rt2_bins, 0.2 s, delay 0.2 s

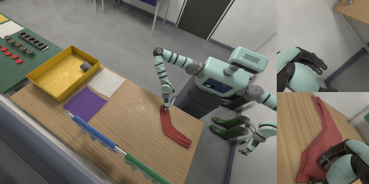R 397 -286 814, 7 4 -100, 86 50 8, 27, tips 13 20 104, 18 59 105, 3 59 105. L 492 269 973, 0 -1 -100, -100 0 0, 40, tips 13 -13 104, 18 -66 105, 3 -66 105. Base. Camera 968 -366 1832, -50 -17 -85, -46 88 10

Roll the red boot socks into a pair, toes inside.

0 128 128 128 128 128 128 206 129 135 126 128 123 127 128 127 127 128 128 128 128 128 128 127 128 128 128 128 128 128 128 128 128 128 128 128
